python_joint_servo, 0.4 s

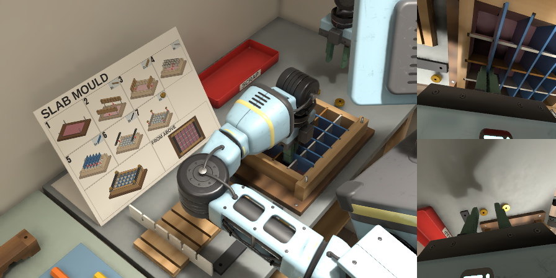R joints 135 46 -88 81 97 -101 -63, 587 -319 99, -1 1 -100, -99 -14 0, 36. L joints 129 17 -83 103 -82 97 -85, 447 18 60, -1 -1 -100, 14 -99 1, 3. Torso joints 317. Base. Camera -92 717 971, 55 -46 -70, -66 -75 -2
right.servo_j([2.355, 0.804, -1.544, 1.409, 1.696, -1.769, -1.092])
right.gripper.move(0.036)
left.servo_j([2.246, 0.299, -1.448, 1.806, -1.436, 1.690, -1.478])
left.gripper.move(0.003)
torso.move(0.317)
base.move(0.000, 0.000, 0.000)

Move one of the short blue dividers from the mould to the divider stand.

left.servo_j([2.320, 0.285, -1.381, 1.757, -1.352, 1.766, -1.489])
left.gripper.move(0.000)
